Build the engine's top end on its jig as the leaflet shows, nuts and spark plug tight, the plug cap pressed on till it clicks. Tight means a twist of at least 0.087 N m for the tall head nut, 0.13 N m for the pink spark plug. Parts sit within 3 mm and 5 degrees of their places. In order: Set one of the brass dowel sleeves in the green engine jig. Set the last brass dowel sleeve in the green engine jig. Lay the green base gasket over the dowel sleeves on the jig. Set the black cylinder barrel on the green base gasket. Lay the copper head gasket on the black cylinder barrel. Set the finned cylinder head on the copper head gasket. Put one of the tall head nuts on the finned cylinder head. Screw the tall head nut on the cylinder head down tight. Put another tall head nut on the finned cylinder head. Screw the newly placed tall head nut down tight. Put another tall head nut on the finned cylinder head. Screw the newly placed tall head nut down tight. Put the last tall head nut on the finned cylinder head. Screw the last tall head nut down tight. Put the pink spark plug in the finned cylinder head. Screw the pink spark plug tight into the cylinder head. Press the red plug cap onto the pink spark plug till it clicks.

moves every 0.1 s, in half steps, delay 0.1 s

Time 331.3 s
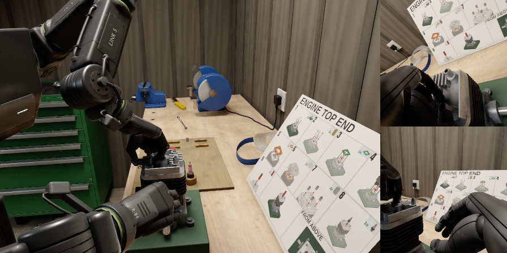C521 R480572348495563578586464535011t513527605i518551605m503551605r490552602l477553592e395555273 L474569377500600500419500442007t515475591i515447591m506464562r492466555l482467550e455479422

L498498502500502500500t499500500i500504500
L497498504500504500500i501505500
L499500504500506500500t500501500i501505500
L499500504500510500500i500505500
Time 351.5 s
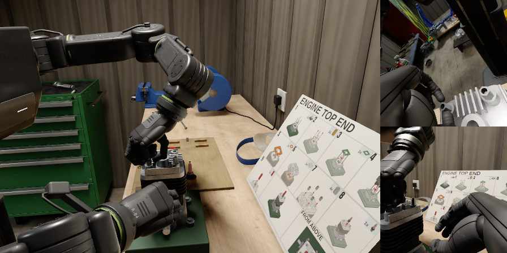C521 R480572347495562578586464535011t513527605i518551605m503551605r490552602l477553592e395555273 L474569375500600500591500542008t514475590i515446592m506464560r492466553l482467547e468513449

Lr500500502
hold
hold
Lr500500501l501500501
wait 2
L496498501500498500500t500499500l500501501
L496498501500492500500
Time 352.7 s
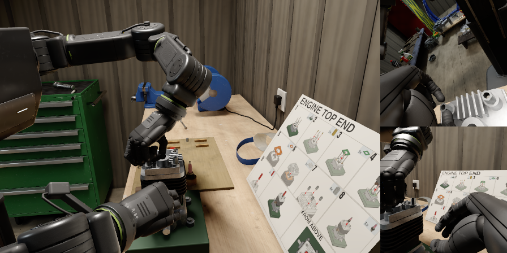C521 R480572347495562578586464535011t513527605i518551605m503551605r490552602l477553592e395555273 L474569375500600501583499555007t515474590i515446592m506464562r492466555l482467550e467511454

L501498504498366500500
L501496504498364500500e467408555
L499496504496388499500
L498496502496418499500
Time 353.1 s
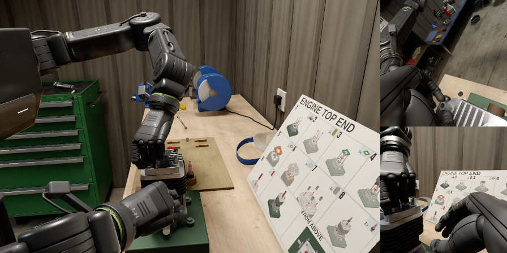C521 R480572348495563578586464535011t513527605i518551605m503551605r490552602l477553592e395555273 L474570375500600502525498597007t515474590i515446592m506464562r492466555l482467550e462499464

L498496502496442499500
L498498502498454500500e476414458
L498498502500456500500
L500498502500456500500e457390408
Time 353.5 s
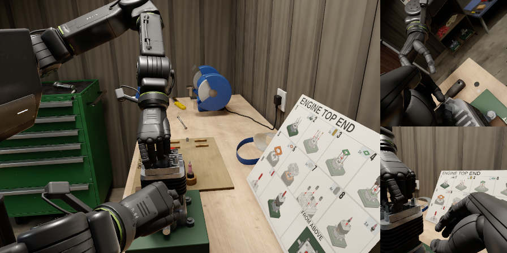C521 R480572347495562578586464535011t513527605i518551605m503551605r490552602l477553592e395555273 L475569375500600500490500599007t515474590i515446592m506464562r492466555l482467550e458484458

L491500504502456502500e475442450
L493500505502452500500e507516518
L497500504500446500500e529568559
L507498505498442498500
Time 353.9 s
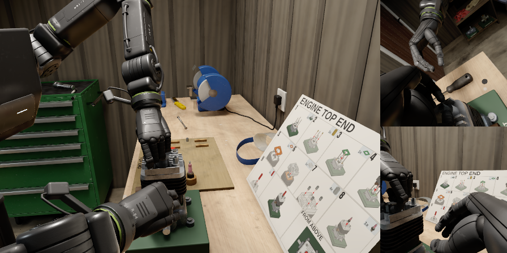C521 R479572347495562578586463535011t513527605i518551605m503551605r490552602l477553592e395555273 L473570375499600502465498594007t515474590i515446592m506464562r492466555l482467550e457480456

L507496505496442497500
L502496502498432498500
L498496502500406498500
L498498502500398498500e518516449
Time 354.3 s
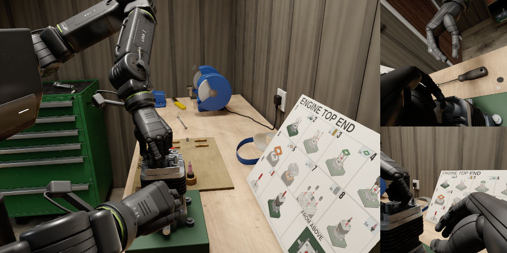C521 R480572348495563578586464535011t513527605i518551605m503551605r490552602l477553592e395555273 L475569376499600501434499575007t515474590i515446592m506464562r492466555l482467550e460488458

L497498504500422498500
hold
hold
L497500504
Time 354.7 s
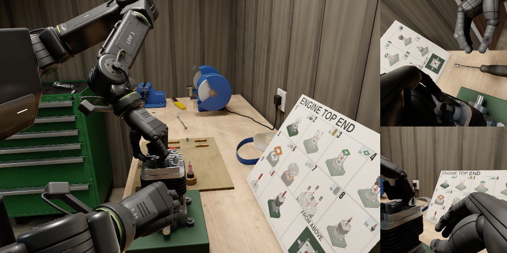C521 R480572347495562578586464535011t513527605i518551605m503551605r490552602l477553592e395555273 L475569376500600500409500542007t515474590i515446592m506464562r492466555l482467550e461488452

hold
Li500502500
L498500502500502500500t500496500i501505500
L498500500500504500500i501506500
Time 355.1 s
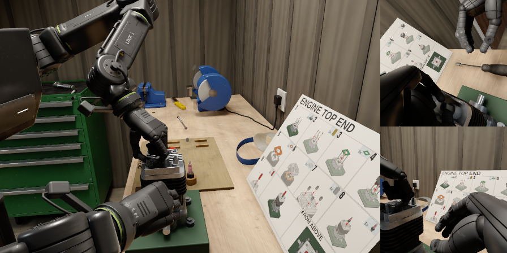C521 R480572347495563578586464535011t513527605i518551605m503551605r490552602l477553592e395555273 L475569376500600501409499542006t515474590i515447592m506464562r492466555l482467550e461488452

L500500502500506500500i501506500
L500500502500508500500t500503500i500506500
L500500502500508500500t500499498i500503498
L498500502500510500500t502488493i503511492m500500498r500500498l500500498
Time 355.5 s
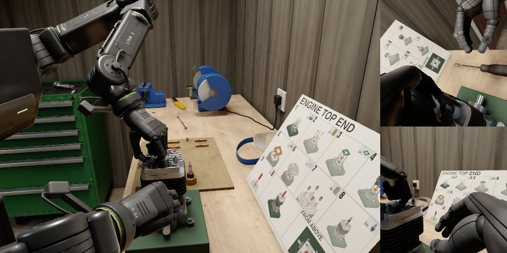C521 R480572347495563578586464535011t513527605i518551605m503551605r490552602l477553592e395555273 L475569376500600501411499545003t514474591i515453593m506464562r492466555l482467550e461488453

L498500502498530500500t503478486i504518484m500500497l501500498
L498498502498554500500t504475483i506521481r500500497l501500498e493500535
L498498500498564500500m500500497l501500498
L498498500500556500500t503474483i506523481r500500498
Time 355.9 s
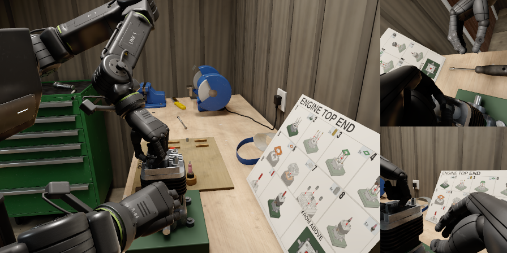C521 R480572348495563578586464535011t513527605i518551605m503551605r490552602l477553592e395555273 L475569376500600500421500561001t516472590i516454592m506464559r492466553l483467548e460488458

L498500500500544500500i506523480m500500497r500500498l500500498
L498500500500536500500t502475482i506523479r500500498l500500498
L498500500500534500500
L498500500500534500500m500500498r500500498l500499498e498506512
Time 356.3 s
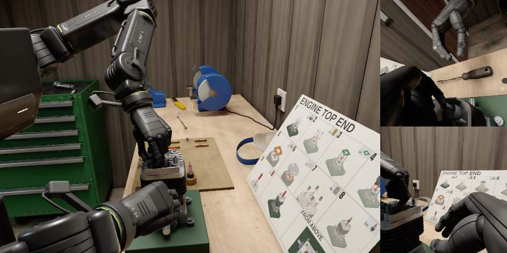C521 R480572348495563578586464535011t513527605i518551605m503551605r490552602l477553592e395555273 L475569376500600501440500580001t517471591i515453593m506464556r492466550l482467546e459487460

L498500500500526500500
hold
Li506524478m500499498r500499499l500499499
hold
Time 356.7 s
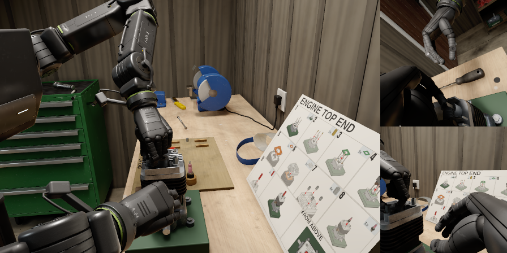C521 R480572348495563578586464535011t513527605i518551605m503551605r490552602l477553592e395555273 L475569376500600501451499587001t518472591i515453593m506463554r492466549l482466544e459488461

hold
L496502499500524500500t500475481r499499499l500499499e503510505
L496502499500544500500e505520513
L496502499500544500500
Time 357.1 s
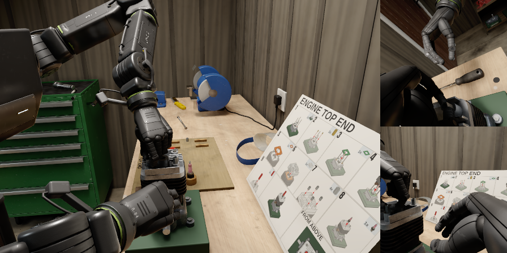C521 R480572348495563578586464535011t513527605i518551605m503551605r490552602l477553592e395555273 L475569376500600501456499590001t518472591i515453593m506463553r492465548l482465543e459489462

hold
L496500499
hold
hold
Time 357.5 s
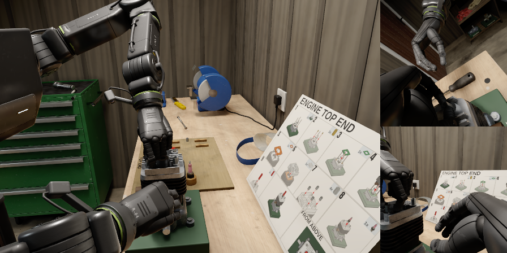C521 R480572348495563578586464535011t513527605i518551605m503551605r490552602l477553592e395555273 L475569376500600501470499596001t518472591i515453593m506463553r491465547l482465543e459490463

hold
Lt498486492i503514490
Lt500501500i500501500
Li500499500
Lt500502500i500498500
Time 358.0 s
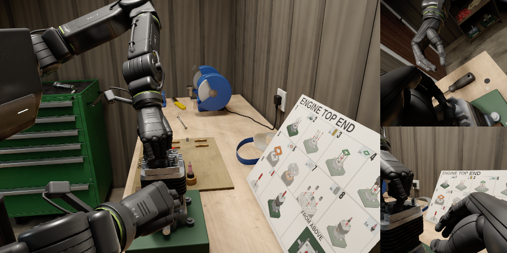C521 R480572347495563578586464535011t513527605i518551605m503551605r490552602l477553592e395555273 L475569376500600501471499596003t519473591i515452593m506463553r491465547l482465543e459490463

Lt500502500i500498500
Lt500502500i500497500
L498500502t498504499i499494499m500501504r500500501l500502502
Lt497502500i499496499m500501506r500501505l500501502
Lt497499500m500501506l501501505
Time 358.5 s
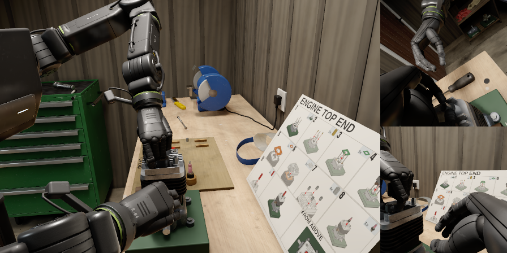C521 R480572347495563578586464535011t513527605i518551605m503551605r490552602l477553592e395555273 L475569375500600501471499596009t517477590i515447592m506463555r491465548l482466544e459490463

Lm499500505r500501503l500500503
Lm499500504r500500502
Lr500500502l500500501
hold
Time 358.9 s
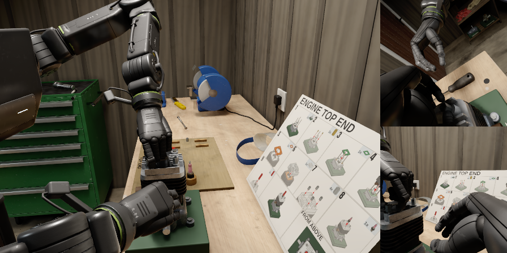C521 R480572347495563578586464535011t513527605i518551605m503551605r490552602l477553592e395555273 L475569375500600501471499596007t515475591i515446592m505464562r491466553l481466548e459490463

Lr500500502l500500501
Ll500500501
hold
Ll501500501
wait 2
L498472502l500501501
L498450502
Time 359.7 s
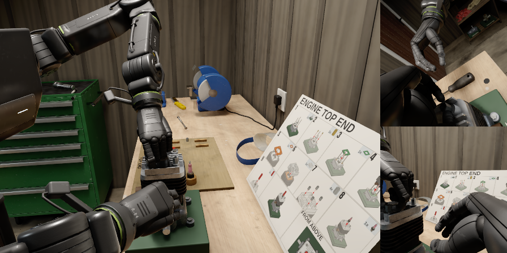C521 R480572347495563578586464535011t513527605i518551605m503551605r490552602l477553592e395555273 L475569375500600501471499596007t515475591i515446592m505464562r491466555l482467550e459490463

L498450502
hold
hold
L498498502
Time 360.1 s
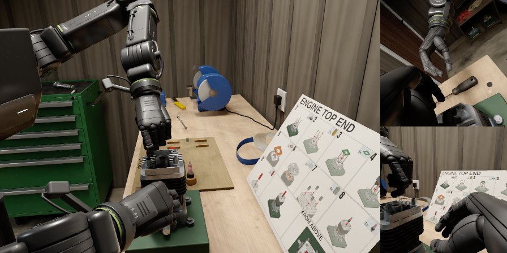C521 R480572347495563578586464535011t513527605i518551605m503551605r490552602l477553592e395555273 L475562375500600501471499596007t515475591i515446592m505464562r491466555l482467550e458487465

hold
hold
L499466516t499503500i500497500
L503440537
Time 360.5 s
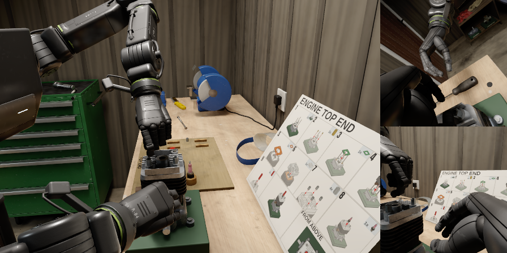C521 R480572347495562578586464535011t513527605i518551605m503551605r490552602l477553592e395555273 L475562376500600501471499596008t515475591i514445592m505464562r491466555l482467550e457487465

L508454573498502500500
L510494604500504500500e464530599
L514532625500504502500e460552608
L514546631500504502500e453572611
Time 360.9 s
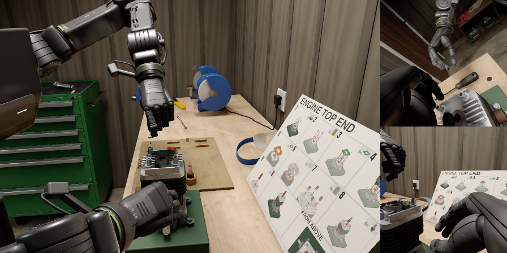C521 R480572347495562578586464535011t513527605i518551605m503551605r490552602l477553592e395555273 L476558390500600500472500596012t514478591i515443592m505464562r491466555l482467550e451490480

L516550634500504502500e445586609
L514550633502504500500
L514552633502504500500
L514552633502504498500
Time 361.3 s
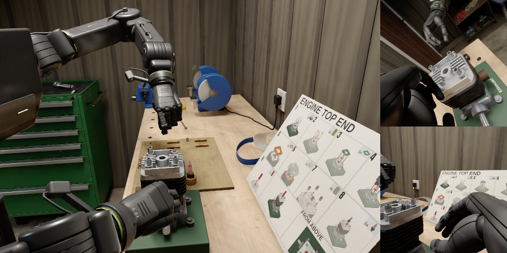C521 R480572348495563578586464535011t513527605i518551605m503551605r490552602l477553592e395555273 L479566412500600500474500597012t514478591i515443592m505464562r491466555l482467550e441503498

L514552633502504500500
L514550633502504500500
L516550634502504500500
L516550634
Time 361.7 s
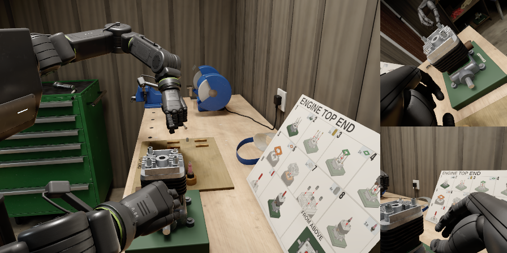C521 R480572348495563578586464535011t513527605i518551605m503551605r490552602l477553592e395555273 L482574433500600500476500597012t514478591i515443592m505464562r491466555l482467550e428513508

L516552634502504500500
L514550633502504500500
L514550631
L514550631502504500500
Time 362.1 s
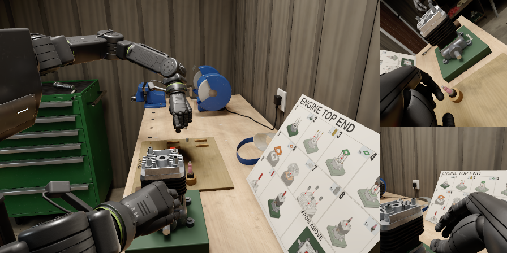C521 R480572348495563578586464535011t513527605i518551605m503551605r490552602l477553592e395555273 L485582455500600499478501598012t514478591i515443592m505464562r491466555l482467550e420518513

L516550632502504500500
L516550632
L516548632502504498500
L514548631502504498500
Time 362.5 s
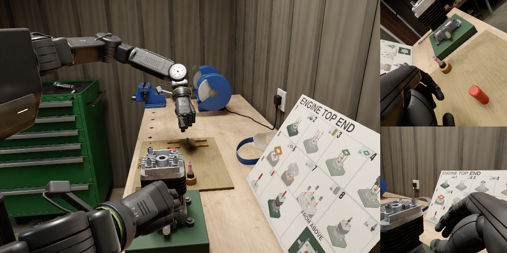C521 R480572348495563578586464535011t513527605i518551605m503551605r490552602l477553592e395555273 L488591477499600499481501598012t514478591i515443592m505464562r491466555l482467550e418520513

L514548631502504498500
L513548627502504500500
L513540609
L510530582502502498500
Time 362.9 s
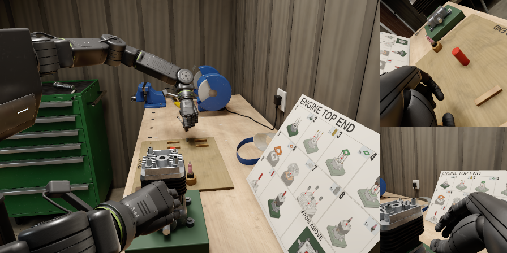C521 R480572348495563578586464535011t513527605i518551605m503551605r490552602l477553592e395555273 L490599498500600499483501599012t514478591i515443592m505464562r491466555l482467550e424523511

L505518548
hold
L499502506
hold
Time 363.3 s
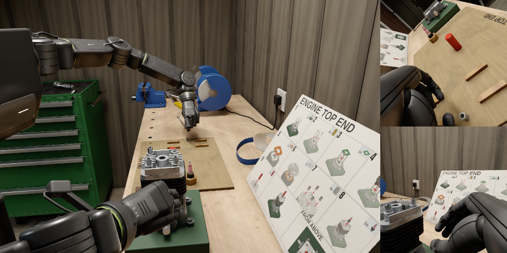C521 R480572348495563578586464535011t513527605i518551605m503551605r490552602l477553592e395555273 L491601505500600499483501599012t514478591i515443592m505464562r491466555l482467550e427524509

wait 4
L496498497
L497498495
hold
hold
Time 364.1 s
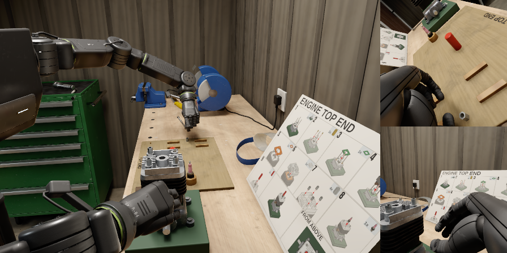C521 R480572348495563578586464535011t513527605i518551605m503551605r490552602l477553592e395555273 L491601504500600500483500599012t514478591i515443592m505464562r491466555l482467550e427524509

hold
L496520499500498500500
L496540501
L496552501500496500500
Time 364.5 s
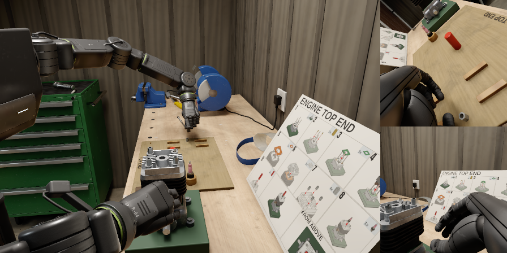C521 R480572348495563578586464535011t513527605i518551605m503551605r490552602l477553592e395555273 L491604504500600500482500598012t514478591i515443592m505464562r491466555l482467550e428525509

L498550500
L498538500e512530490
L498526498
hold
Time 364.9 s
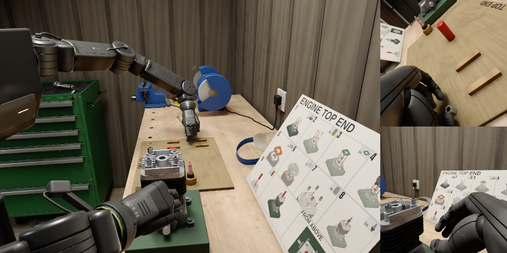C521 R480572348495563578586464535011t513527605i518551605m503551605r490552602l477553592e395555273 L491612504500600500481500598012t514478591i515443592m505464562r491466555l482467550e430530507

L496504499
hold
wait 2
L498500498
L498502498
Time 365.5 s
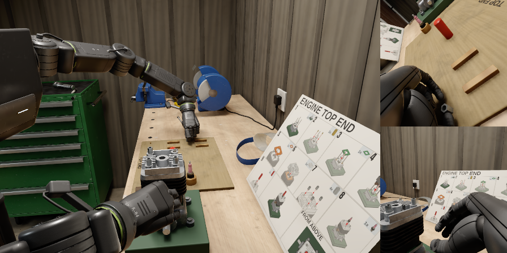C521 R480572348495563578586464535011t513527605i518551605m503551605r490552602l477553592e395555273 L491612504500600500481500598012t514478591i515443592m505464562r491466555l482467550e430530507

L498504498
L498504498
L498504498
L498504498
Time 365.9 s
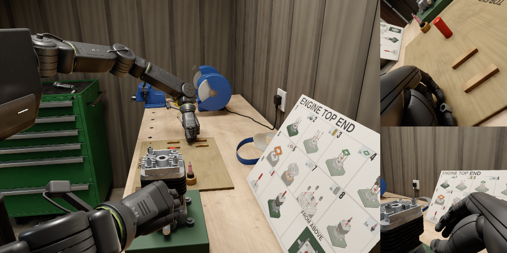C521 R480572348495563578586464535011t513527605i518551605m503551605r490552602l477553592e395555273 L491613504500600500481500598012t514478591i515443592m505464562r491466555l482467550e430531506

hold
hold
hold
Lt500497500i500503500
Lt500495500i500506500
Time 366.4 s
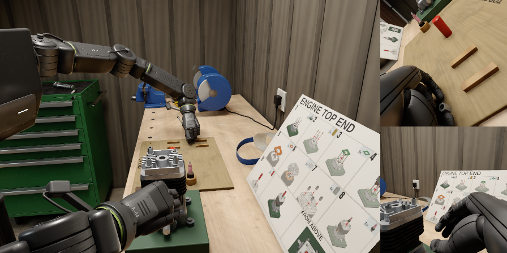C521 R480572348495563578586464535011t513527605i518551605m503551605r490552602l477553592e395555273 L491614504500600500481500598011t514477591i515444592m505464562r491466555l482467550e431531506

hold
Li501506500
Li501506500
Lt501499500i501506500
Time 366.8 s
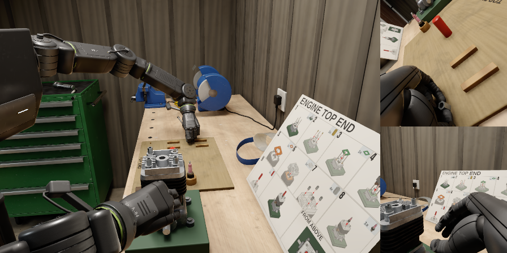C521 R480572348495563578586464535011t513527605i518551605m503551605r490552602l477553592e395555273 L491614504500600500481500598003t514473591i515451592m505464562r491466555l482467550e431531506

Lt500498500i500506499
Lt500501499i500502498
L498500500t500498498i501503497m500500498r500500499l501500498
Lt501497497i501503497m500500497r500500497
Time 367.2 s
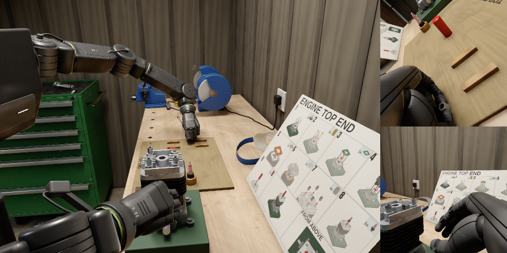C521 R480572348495563578586464535011t513527605i518551605m503551605r490552602l477553592e395555273 L491614504500600500481500598002t514474590i516454591m505464562r491466555l482467550e431531506

Lt501495498i501504499
Lm500500497r500500498l501500498
Lr500500498
L496500499i500504498m500500497r500500498l500500498
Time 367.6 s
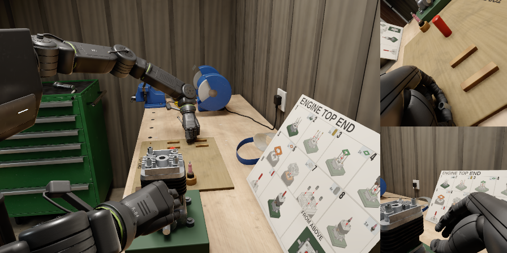C521 R480572348495563578586464535011t513527605i518551605m503551605r490552602l477553592e395555273 L491614504500600500481500598001t515473590i516454592m505464558r491466552l483467547e431531506

Lr500500498l500500498
hold
Lm500499498r500499498l500499499
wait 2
Lr500499499l500499499
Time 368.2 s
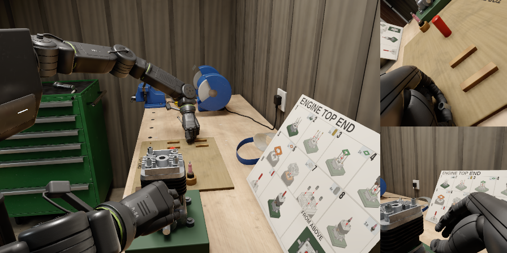C521 R480572348495563578586464535011t513527605i518551605m503551605r490552602l477553592e395555273 L491614504500600500481500598002t515473590i516454592m505463554r492465549l482466544e431531506

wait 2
L498484500
L499468494500498500500
L498450471500490500500
L496442440500478500500
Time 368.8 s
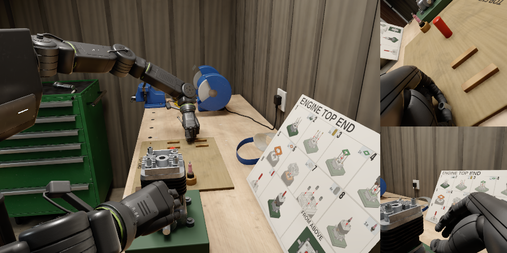C521 R480572348495563578586464535011t513527605i518551605m503551605r490552602l477553592e395555273 L491612504500600500481500598002t515473590i516454592m505463554r492465548l482465544e428529508

L494440407500466500500
L492442386500458500500
L493442374500452500500
L493444370498450500500
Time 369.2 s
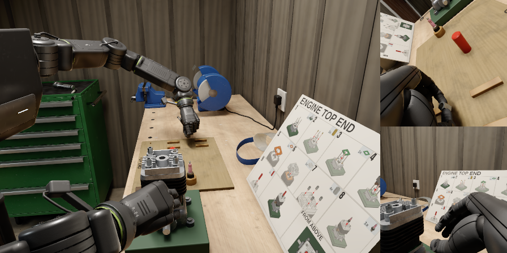C521 R480572348495563578586464535011t513527605i518551605m503551605r490552602l477553592e395555273 L490602490499600501463499593002t515473590i516454592m505463554r492465548l482465544e418523513

L493444370498450500500
L493444370496450497500
L493444370496452497500
L493444372496450497500
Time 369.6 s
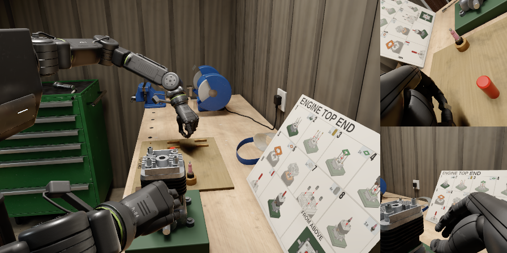C521 R480572348495563578586464535011t513527605i518551605m503551605r490552602l477553592e395555273 L490594469499600501438498578002t515473590i516454592m505463554r492465548l482465544e414522515

L494448376498450500500
L495450381498450500500
L495452383498450498500e568492475
L494452387498450498500e578488465
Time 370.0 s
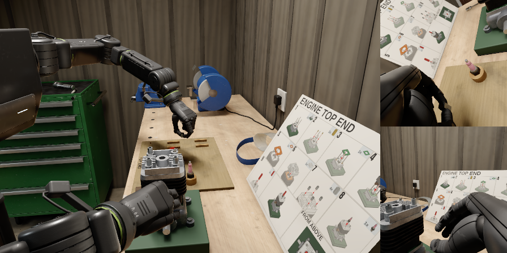C521 R480572348495563578586464535011t513527605i518551605m503551605r490552602l477553592e395555273 L489585448499600501419499558002t515473590i516454592m505463554r492465548l482465544e421521512

L495452391498450498500
L495454393498450498500
L495456395498450500500
L495456395498450500500
